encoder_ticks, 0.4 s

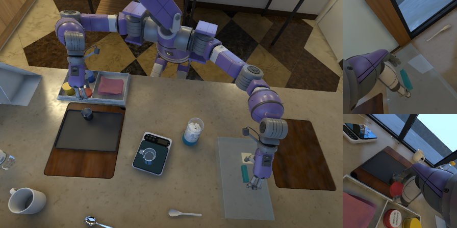R joints 132 70 -75 114 82 -75 30, 534 -257 953, 1 0 -100, 96 26 1, 43, tips 15 18 124, 25 76 125, 5 76 125, -10 42 56. L joints 138 56 -87 46 82 -67 5, 662 526 950, 0 0 -100, -97 -26 0, 88, tips 15 5 124, 24 -98 126, 7 -98 125, -10 -40 66. Torso joints 265. Base. Camera 944 216 1697, -50 -7 -86, -29 95 9
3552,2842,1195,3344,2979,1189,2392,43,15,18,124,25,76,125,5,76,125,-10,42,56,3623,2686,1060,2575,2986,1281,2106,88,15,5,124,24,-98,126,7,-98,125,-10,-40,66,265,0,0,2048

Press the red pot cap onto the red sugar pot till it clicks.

3541,2976,1227,3393,3044,1189,2309,28,19,59,109,21,54,120,5,56,119,-10,42,56,3623,2685,1059,2574,2985,1282,2106,88,15,5,124,23,-98,125,6,-98,125,-10,-40,66,265,0,0,2048
